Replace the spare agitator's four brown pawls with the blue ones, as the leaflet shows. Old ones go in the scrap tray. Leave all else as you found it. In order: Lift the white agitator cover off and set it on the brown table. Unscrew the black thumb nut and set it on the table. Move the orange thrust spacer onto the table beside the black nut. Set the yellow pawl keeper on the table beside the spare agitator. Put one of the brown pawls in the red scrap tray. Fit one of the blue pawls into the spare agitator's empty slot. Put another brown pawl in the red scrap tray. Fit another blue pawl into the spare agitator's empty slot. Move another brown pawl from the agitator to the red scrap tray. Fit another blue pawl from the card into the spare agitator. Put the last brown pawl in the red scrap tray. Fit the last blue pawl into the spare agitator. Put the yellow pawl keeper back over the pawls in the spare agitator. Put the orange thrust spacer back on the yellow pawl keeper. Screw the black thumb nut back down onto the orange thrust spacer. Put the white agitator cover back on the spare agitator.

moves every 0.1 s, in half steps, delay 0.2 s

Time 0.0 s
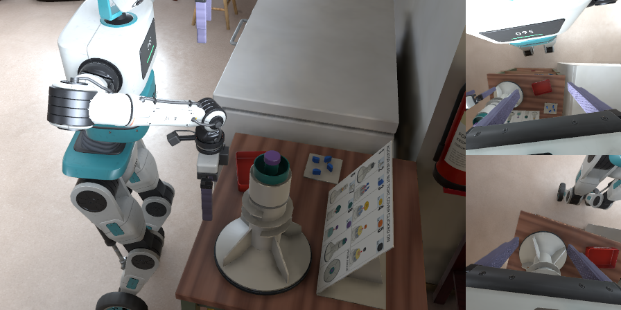C541 R492725467500600500507500600128e429631436 L485656566500600500506500600128e465604636

hold
B500500497
B501500488
B503500476
B505500464
R499500497 B506500454
L501500498 B507500445
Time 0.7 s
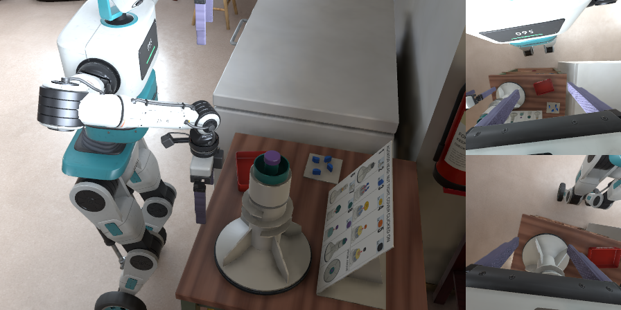C541 R486725462500600500514500599128e421631435 L486656560500600500513500599128e471604632

R498500499 L499500497 B508499437
B508499431
R498502499 B509499427
B509500425
B509500425
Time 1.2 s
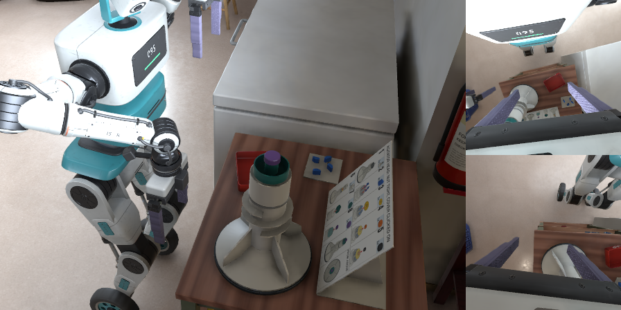C541 R463725445500600500537500593128e393631435 L487656540500600500537500593128e490604614

B509499426
B509499430
B508499435
B507500442
B506500451
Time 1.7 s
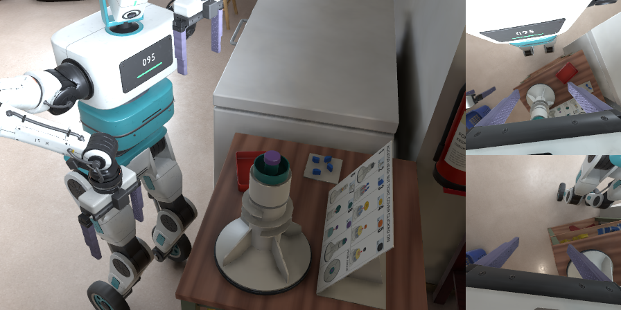C541 R435725434500600500560500580128e368631441 L483656520500600500559500580128e503604593

R502498501 B504500461
B503500472
R500500500 L501500503 B502500484
R503500499
hold
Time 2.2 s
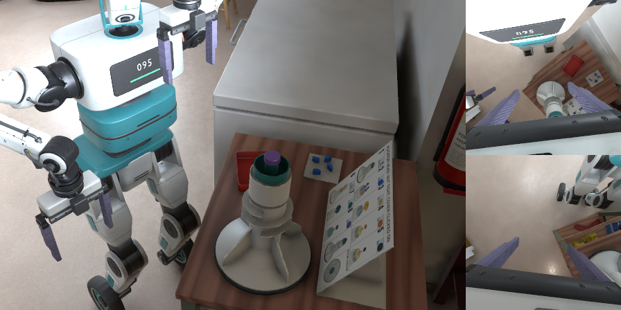C541 R417725431500600500572500570128e349631450 L478656509500600500571500570128e510604575

hold
hold
hold
L510504492
L523508484
L543516468
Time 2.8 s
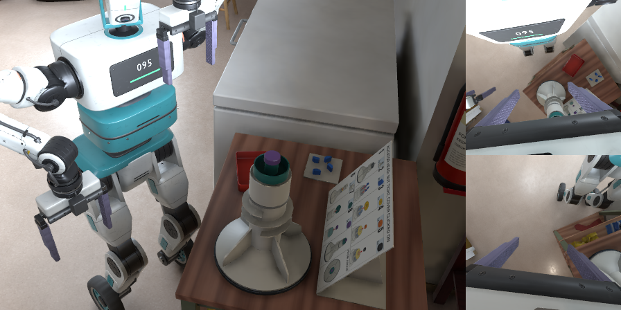C541 R418725431500600500572500570128e350631450 L478657509500600500571500570128e511604575

L562524455e518520473
L573528445e517522468
L578530441e518526462
L579532440e518530459
L580532441e514532457
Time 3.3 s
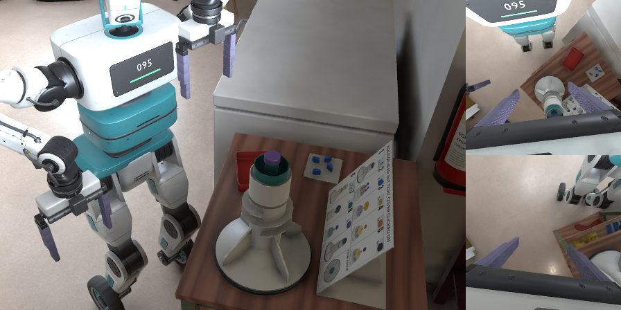C541 R418725431500600500572500570128e350631450 L491661499500600500571500570128e514608569

L579534442e511534455
L578536441e506536451
L578538441
L575542445
L568546449
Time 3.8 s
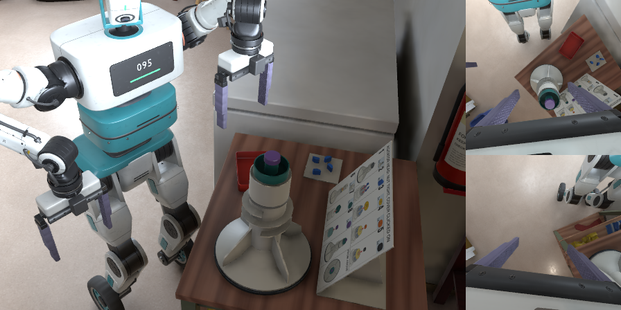C541 R418725431500600500572500570128e350631450 L515672481499600501571500570128e518620553

L556548456
L536540471
L517528485
L506514494
hold
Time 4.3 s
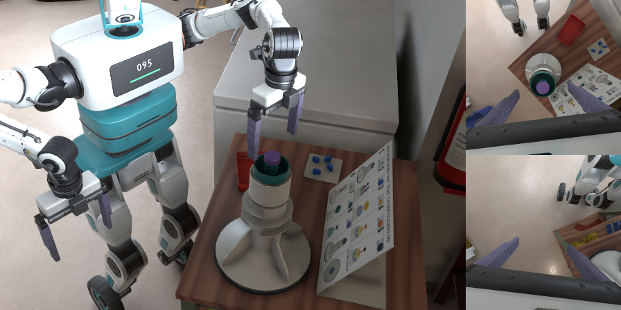C541 R418725431500600500572500570128e350631450 L530684470499600501571500570128e518631543

hold
hold
hold
L498508499
L496518499
L496524499
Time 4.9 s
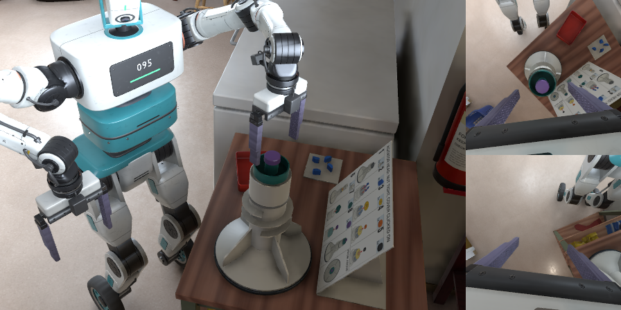C541 R418725431500600500572500570128e350631450 L530685470500600500571500570128e519631543

L498524499
L498522499
L500522500
L500522500
L500522500e502500504
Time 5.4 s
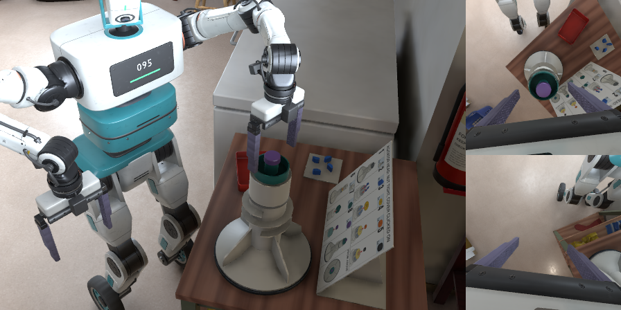C541 R418725431500600500572500570128e350631450 L529692470500600500571500570128e521633544

L500522500
L498520499
L500522500
L500524500
L500524500
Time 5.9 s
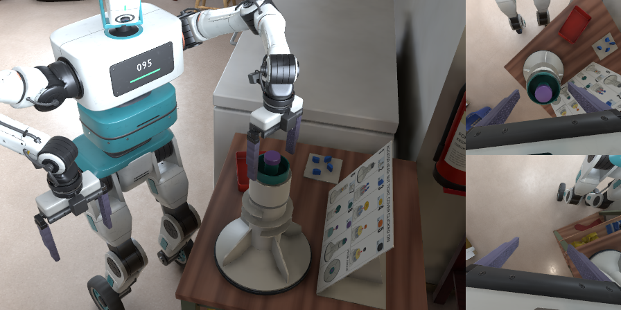C541 R418725431500600500572500570128e350631450 L529698470500600500571500570128e522634544

L500526500
L500542500
L500558500
L500558500
L500550500
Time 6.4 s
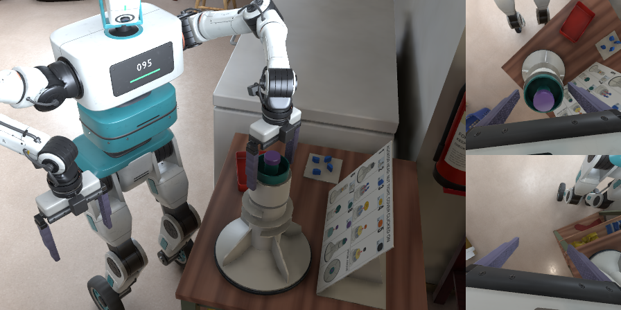C541 R418725431500600500572500570128e350631450 L529709470500600500571500570128e525638545

L500538500
L500526500
L500514500
hold
hold
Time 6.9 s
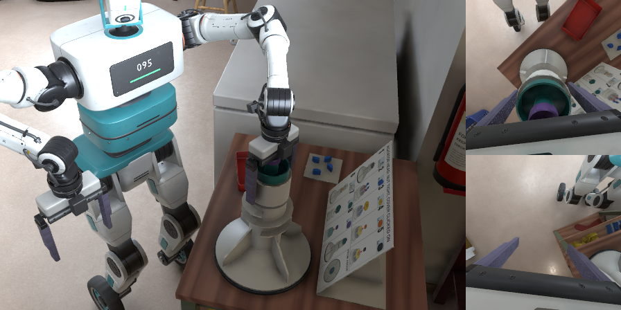C541 R418725431500600500572500570128e350631450 L529718470500600500571500570128e527641544

L500498500500500500460
L500498500500500500460
L500500500500500500460
hold
L500500500500500500460
L500500500500500500460
L500500500500500500490
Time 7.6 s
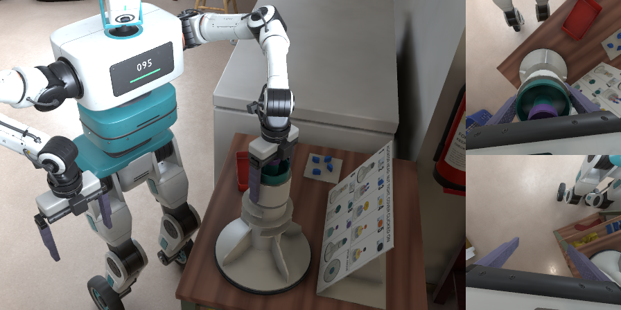C541 R418725431500600500572500570128e350631450 L529718470500600500571500570103e527641544

L500500500500500500490
L500500500500500500490
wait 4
L501494498
L501490498
L500482500
L500472500
L500462500
L500452500e488478499
L500444500
L497472501
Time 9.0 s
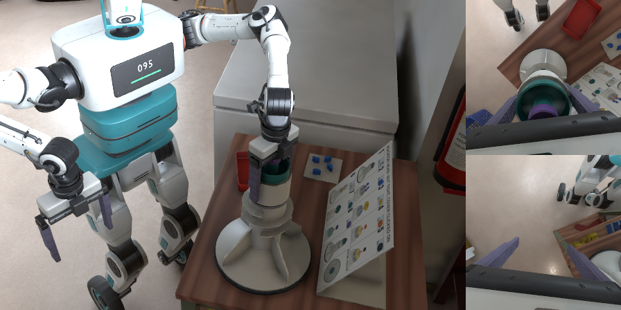C541 R418725431500600500572500570128e350631450 L530712470500600499571500570103e526639545

L501462498
L502446504
L508442520
L521450540
L539470564
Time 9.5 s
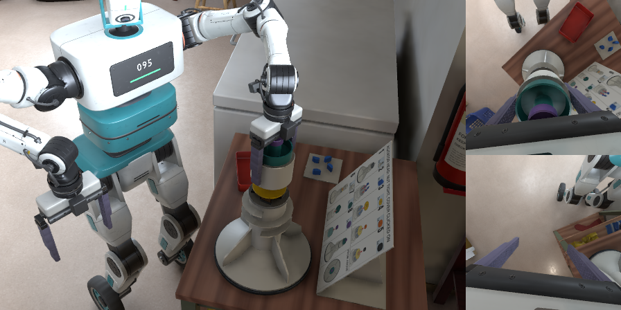C541 R418725431500600500572500570128e350631450 L530700471500600500571500570103e524634546

L552490585e541480583
L554510592e541488590
L553526590
L550544584
L545558576
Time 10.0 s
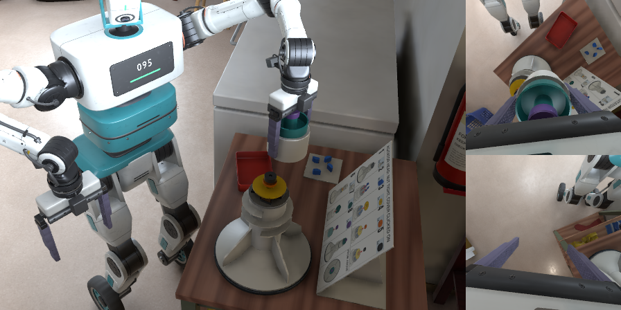C541 R418725431500600500572500570128e350631450 L543699493500600500571500570103e535631568

L539574567
L533584555e523530549
L528592545e523542537
L523596537e525556531
L519600529e521552523
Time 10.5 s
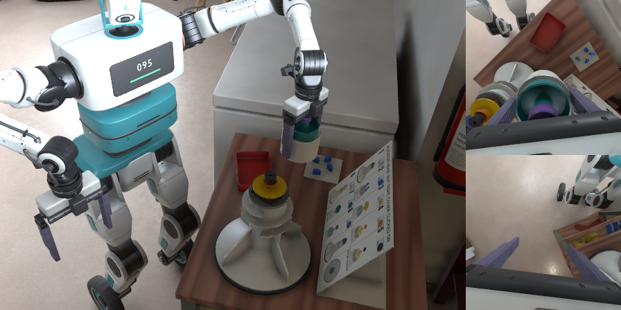C541 R418725431500600500572500570128e350631450 L554720511500600500571500570103e543640584

L513602523e515544510
L509604518e514552504
L509606516e514562504
L509604511e510558499
L506602506e505546489
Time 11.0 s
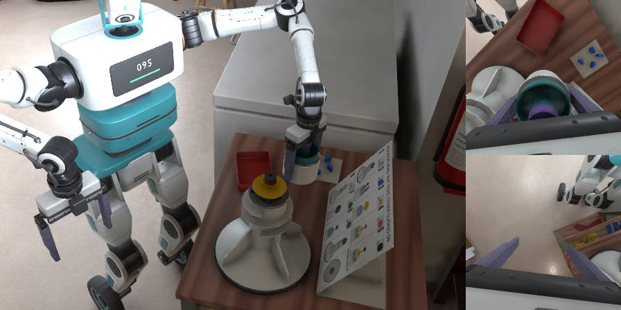C541 R418725431500600500572500570128e350631450 L558750517500600501571500570103e548656586

L502590504
L501574503
L501558503
L502544501
L500534500
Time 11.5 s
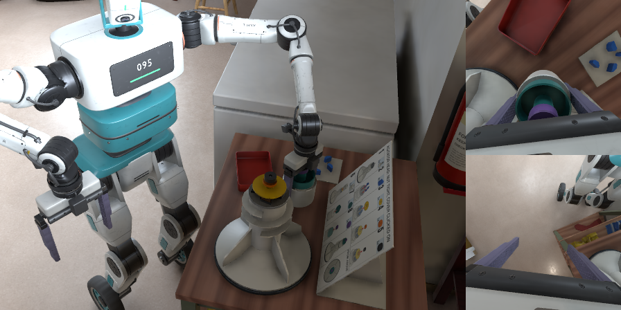C541 R418725431500600500572500570128e350631450 L558773518500600500571500570103e549667582

L500530500
L500524500
L500518500
L500512500
L500508500
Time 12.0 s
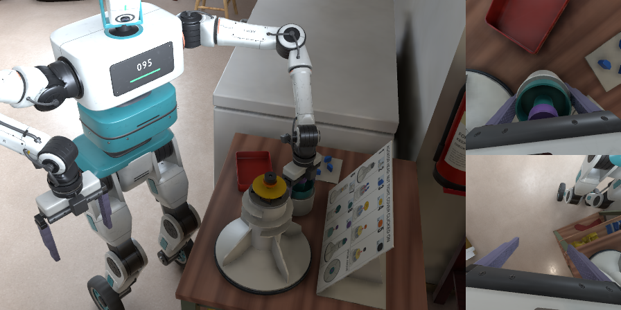C541 R418725431500600500572500570128e350631450 L559781518500600500571500570103e548672580

hold
hold
L500500500
hold
hold
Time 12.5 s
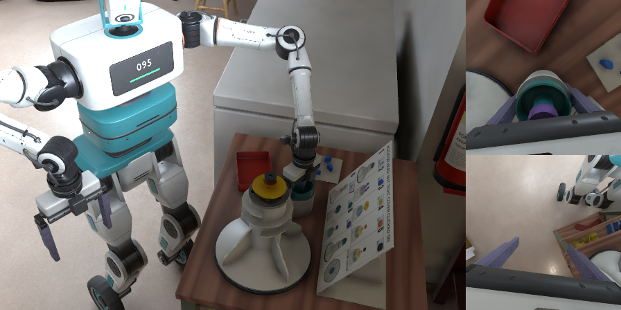C541 R418725431500600500572500570128e350631450 L559782518500600500572500570103e548672579

hold
L500502500500500500524
hold
hold
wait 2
L500498500
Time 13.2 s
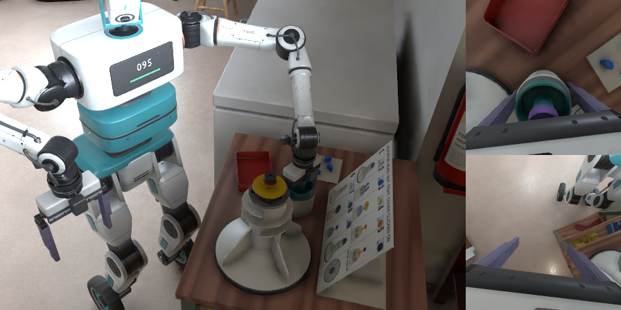C541 R418725431500600500572500570128e350631450 L559782518500600500571500570127e548672580

hold
L500490500
L500478500
L500454500
L499432502
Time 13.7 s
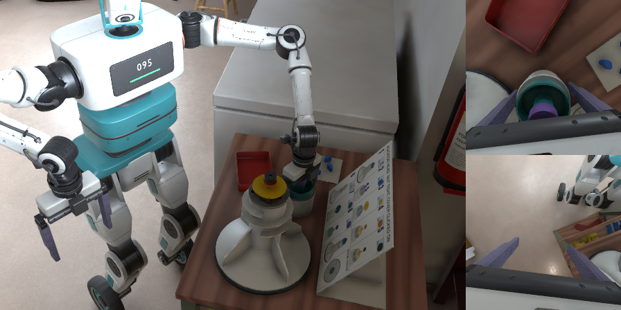C541 R418725431500600500572500570128e350631450 L559780518500600500571500570127e548672580

L499418502
L500414500500500500460
L500412500500500500460
L500412500502502501460e496458517
L498406496502508501500e494456513
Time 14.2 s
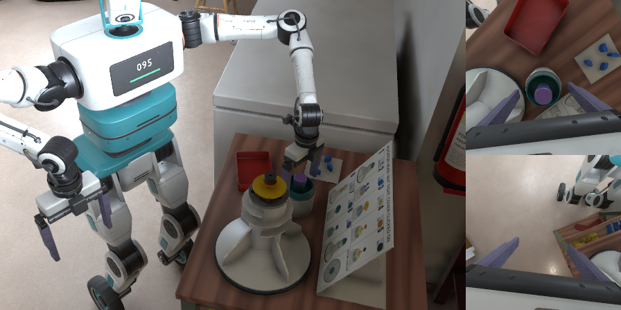C541 R418725431500600500572500570128e350631450 L559757518501600500571500570127e549661587

L494400491500512500460e493456507
L488398482500514500463
L481400471502516501500
L476408457502516501500
L471414447500516500500
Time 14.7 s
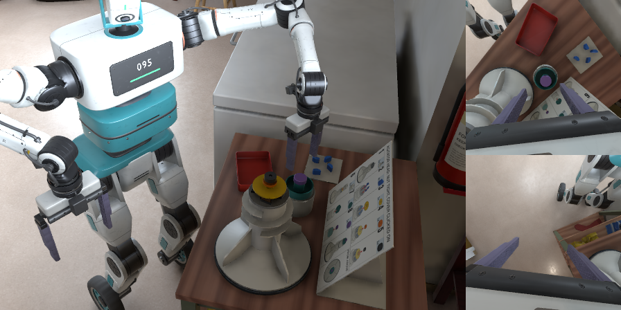C541 R418725431500600500572500570128e350630450 L556730515500600500579500562087e547649588

L463422440500514500500e481462446
L459430432500514500500e477464434
L455438424500516500500e472472426
L452448420500516500500e468480421
L450456416500516500500e462484417
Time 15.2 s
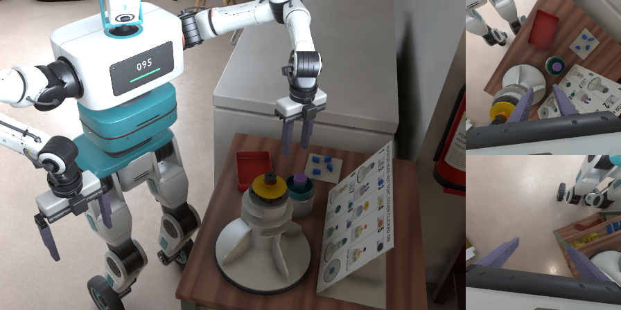C541 R418725431500600500572500570128e350630450 L545709497500600500587500549051e541640572

L450462413500514500500
L450474416500514500500
L454486421497514501500
L466502443497510501500
L482514469498506499500
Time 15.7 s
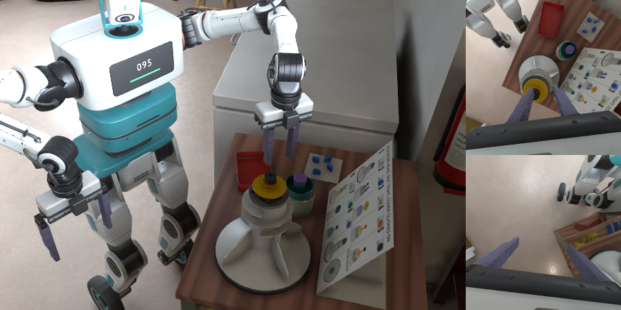C541 R418725431500600500572500570128e350630450 L532700474500600500593500536051e529638549

L496514488
hold
L500500500
hold
L500500500
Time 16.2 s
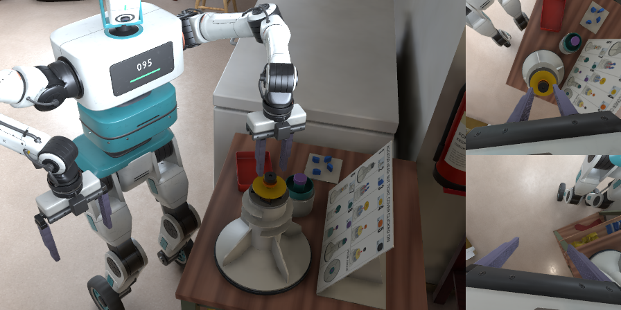C541 R418725431500600500572500570128e350631450 L529702470500600500594500534051e526640545

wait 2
L500510500
L500520500
L500526500
L500528500
L500524500500502500500
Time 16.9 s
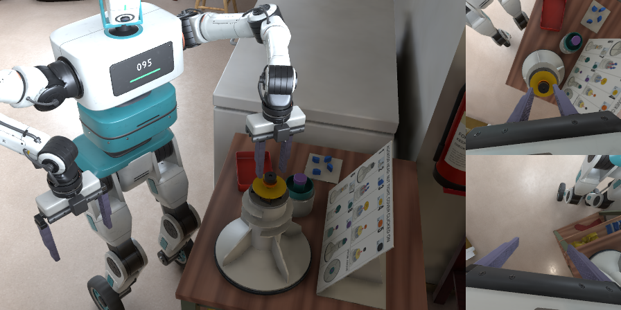C541 R418725431500600500572500570128e350631450 L529705470500600500594500534051e527641545

L500516500
L500508500
hold
hold
L500500500500500500460
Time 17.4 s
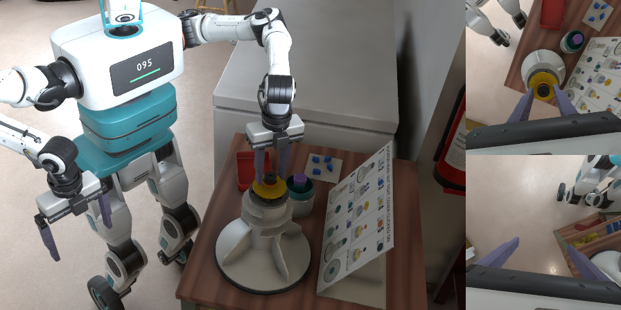C541 R418725431500600500572500570128e350631450 L529709470500600500594500533051e528643545

L500500500500500500460
L500500500500500500460
L500500500500500500460
L500500500500500500469
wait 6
L500500500500456500500e494490498
L500500500500410500500
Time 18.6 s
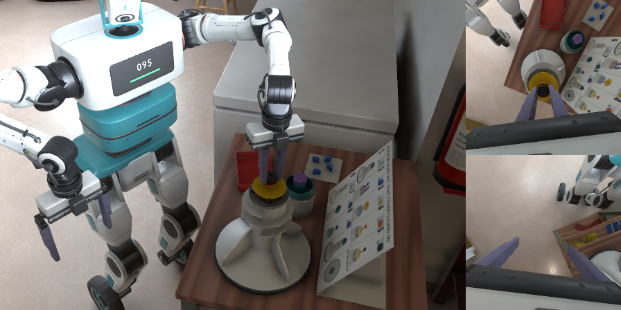C541 R418725431500600500572500570128e350631450 L529709470500600500594500533030e528643545

L500500500500394500500
L500500500500394500500
L500500500500396500500
L500500500499396502500e492484497
L500500500499394502500
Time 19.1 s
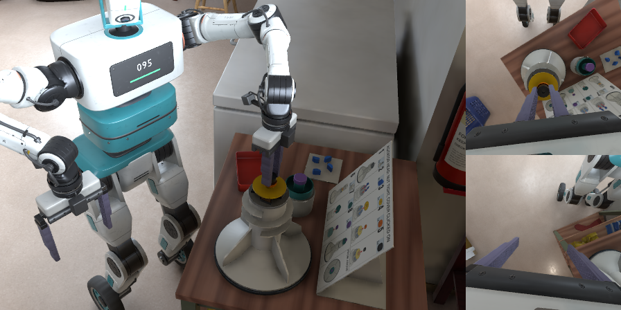C541 R418725431500600500572500570128e350631450 L529709470500600500538500592030e527640545

L498500499499394502500
L499500497499394502500
L499500497499394502500
L499500497499394502500e488482499
L499500497500396500500
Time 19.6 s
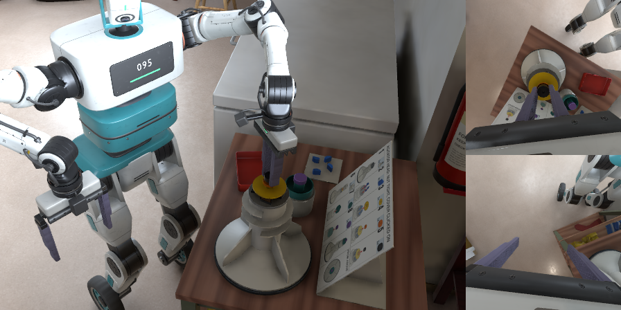C541 R418725431500600500572500570128e350631450 L529709470500600500442500581030e524637544

L499500497500396500500
L501500498500394500500
L501500498498394499500e499496502
L501500498498394499500
L501500498500394500500e502502501
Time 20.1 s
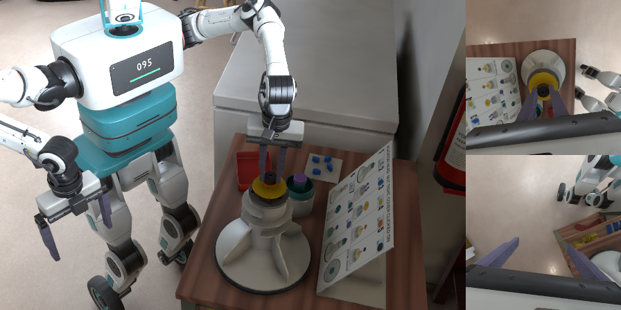C541 R418725431500600500572500570128e350631450 L529709470500600500400500494030e522633544

L501500498500394500500
L501500498500396500500e502502501
L501500498500396500500
L501500498500394500500e502502501
L501500498500394500500
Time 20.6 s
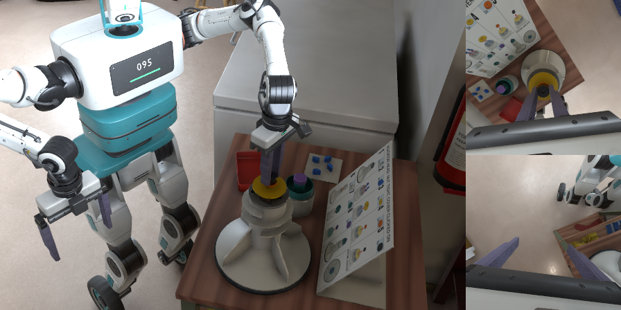C541 R418725431500600500572500570128e350631450 L529709470500600500451500413030e521633544

L501500498500394500500e502502501
L501500498500394500500
L501500498500394500500e503504499
L501500498500396500500
L501500498500396500500
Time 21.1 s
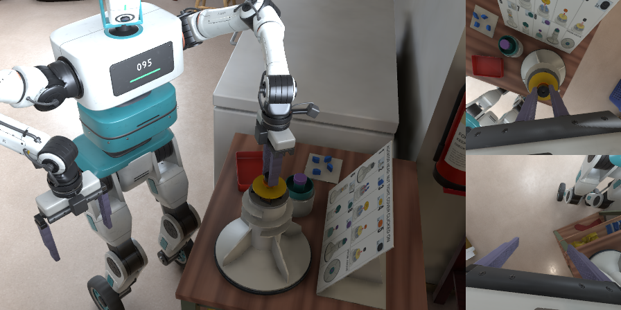C541 R418725431500600500572500570128e350631450 L529709470500600500548500413030e522633544

L501500498500402500500
L501500498500438500500
hold
hold
L500500500500500500500
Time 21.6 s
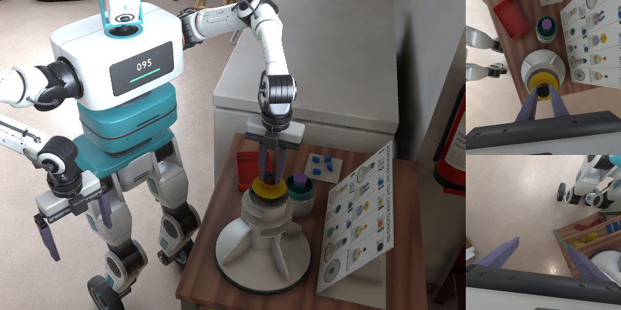C541 R418725431500600500572500570128e350631450 L529709470500600500596500471030e520631544

hold
hold
L500500500500502500510
L501500498500502500509
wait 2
L499500502500506500500
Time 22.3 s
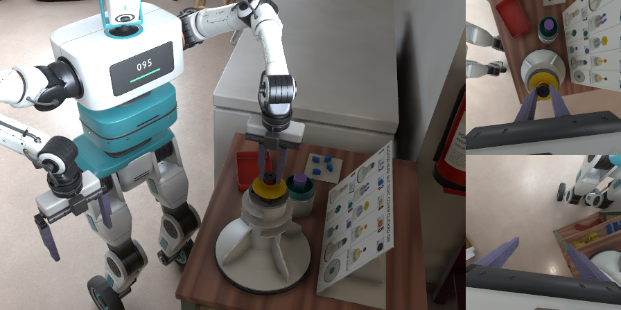C541 R418725431500600500572500570128e350631450 L530709470500600500596500471040e520632544

L499500502500544500500
L500500500500586500500
L500500500500602500500
L500500500500604500500
L500500500500606500500
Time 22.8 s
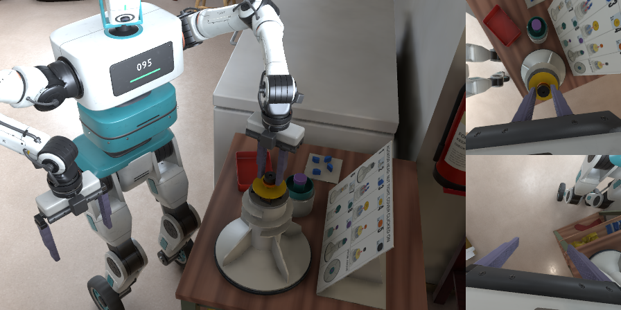C541 R418725431500600500572500570128e350631450 L529709470500600500575500433039e522634544

L501500498500606500500
L500500500500606500500
L500500500500606500500
L500500500500606500500
L500500500500606500500
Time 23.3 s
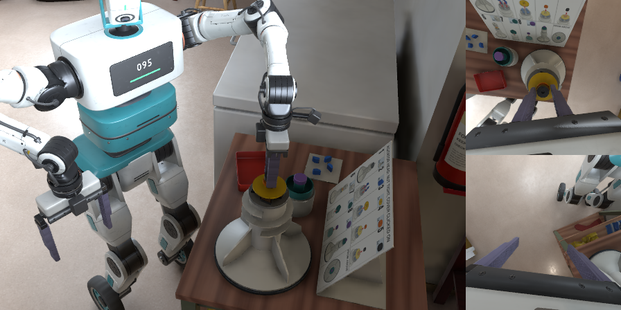C541 R418725431500600500572500570128e350631450 L529709470500600500483500401039e525638545

L500500500500606500500e504508501
L500502500500606500500
L500500500498606499500
L500500500500606500500
L500500500500604500500
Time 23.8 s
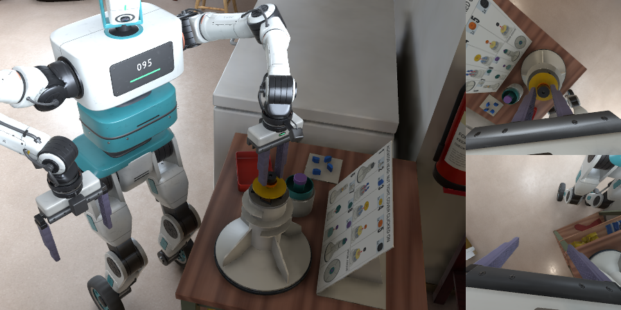C541 R418725431500600500572500570128e350631450 L529709470500600500407500463039e527641545

L498500499500604500500
L500500500500606500500
L500500500500606500500e503506499
L500500500500606500500
L500500500500606500500
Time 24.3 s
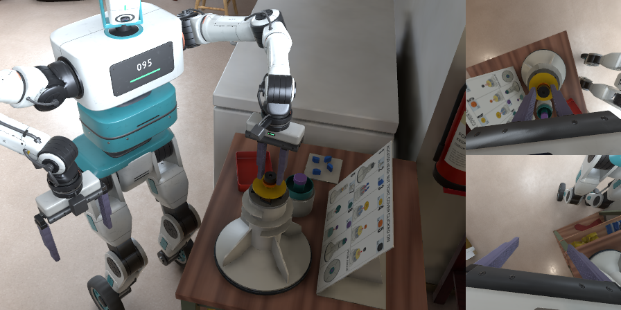C541 R418725431500600500572500570128e350631450 L529709470500600500413500550039e529644545

L500500500500606500500
L500500500500606500500
L500500500500606500500
L500500500501606498500
L502502501501606498500
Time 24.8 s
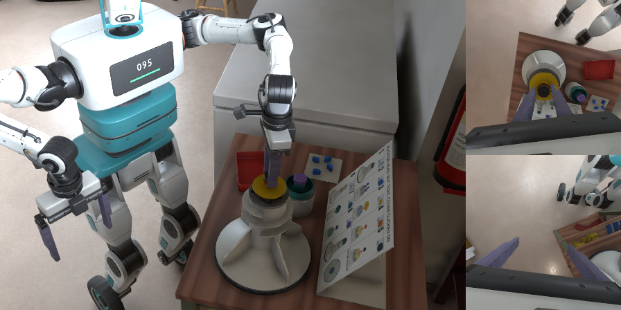C541 R418725431500600500572500570128e350631450 L529709470500600500507500600039e530647545

L500502500500606500500e501504498
L500500500500604500500
L500498500500598500500
L500500500500562500500
hold
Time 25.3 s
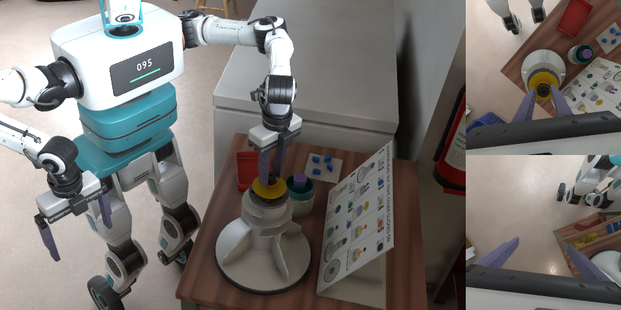C541 R418725431500600500572500570128e350631450 L529709470500600500588500548039e530649545

hold
L500500500500500500461
hold
hold
hold
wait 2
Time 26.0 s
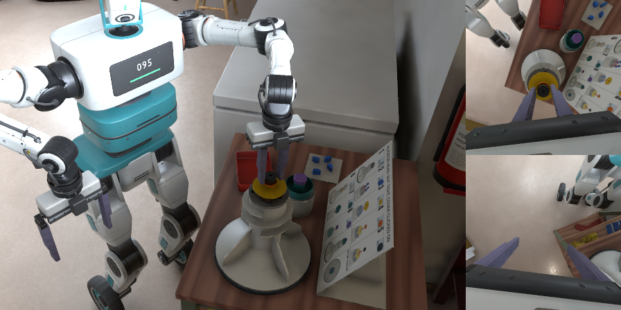C541 R418725431500600500572500570128e350631450 L529709470500600500595500531035e530649545

L500500500500492500500
L500500500500454500500
L500500500500412500500
L500500500500396500500
L500500500500392500500e496486499
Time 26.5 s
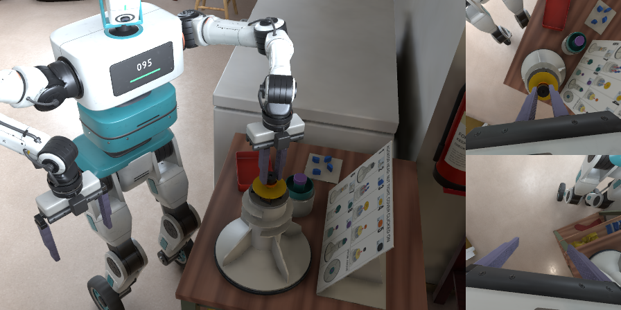C541 R418725431500600500572500570128e350631450 L529709470500600500585500553029e530649545

L500500500500392500500
L498500499500392500500
L498500499500392500500
L498500499500392500500
L498500499500392500500
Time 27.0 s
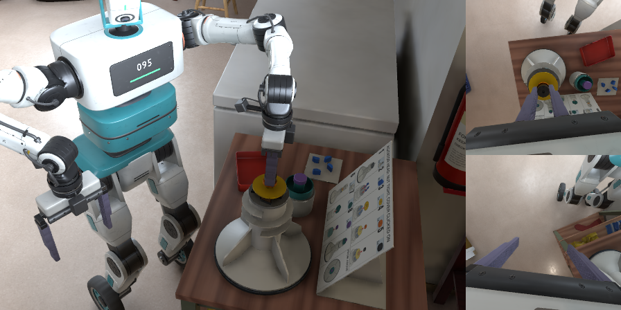C541 R418725431500600500572500570128e350631450 L530709470500600500508500600029e530647545

L498500499500392500500
L499500497499392502500e494484501
L499500497499392502500
L499500497500392500500
L499500497500392500500
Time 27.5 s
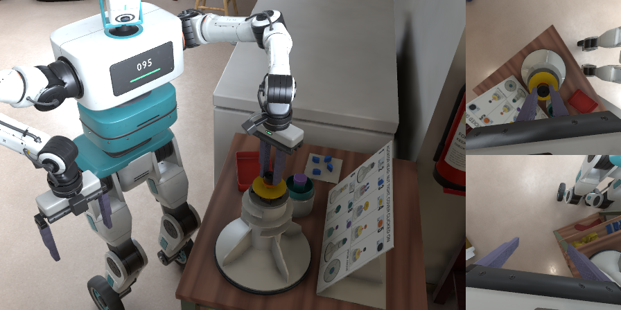C541 R418725431500600500572500570128e350630450 L529709470500600500413500549029e528643545

L499500497500392500500
L499500497500392500500
L499500497500392500500
L502500497500392500500
L502500497499392502500e490484501
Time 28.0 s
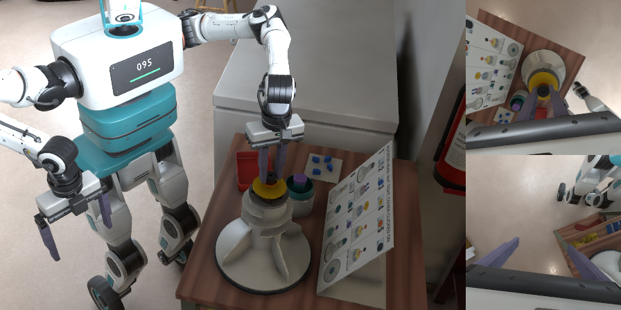C541 R418725431500600500572500570128e350630450 L529709470500600500413500450029e527640545

L502500497498392499500
L502500497498392499500
L501500498498392499500
L501498498498392499500
L501496498500392500500
